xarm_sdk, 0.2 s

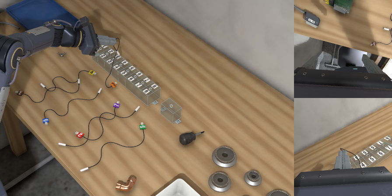R 723 -146 129, 79 -45 -41, -56 -80 -21, 0. L 409 181 150, 0 0 -100, 0 -100 0, 110. Camera -227 -1017 1191, 55 41 -72, 61 -79 2
right.set_servo_cartesian([722.6, -146.0, 129.4, -153.2, -62.9, -59.2])
right.set_gripper_position(0)
left.set_servo_cartesian([409.5, 181.0, 150.2, -180.0, 0.1, 0.0])
left.set_gripper_position(850)

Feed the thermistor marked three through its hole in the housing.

right.set_servo_cartesian([724.9, -146.4, 127.1, -151.7, -63.1, -60.5])
right.set_gripper_position(11)
left.set_servo_cartesian([409.5, 181.0, 150.1, -179.9, 0.1, 0.0])
